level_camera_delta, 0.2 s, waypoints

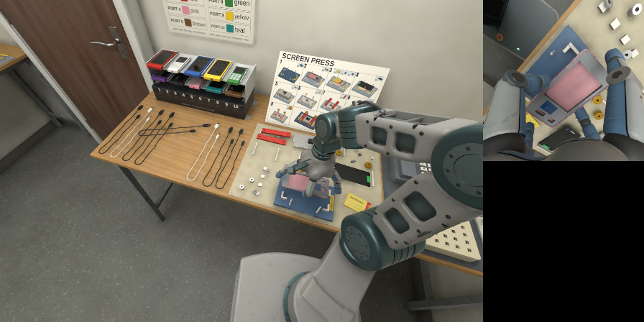R 222 613 369, 0 100 1, 31 -1 95, 66, tips 0 -42 157, 98 0 156, 0 43 157, -99 0 155. Base. Camera 691, 0 80 60, 100 0 0

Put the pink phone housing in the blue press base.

R510520484499500500485t500513497i500500500m500478493r500500500 B500500500
